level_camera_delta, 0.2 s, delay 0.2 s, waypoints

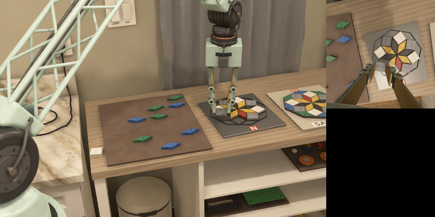R 167 730 1349, -2 100 -1, 99 2 -12, 38. Camera 792, -3 48 88, 100 6 0

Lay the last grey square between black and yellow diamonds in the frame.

R509507502501500497496
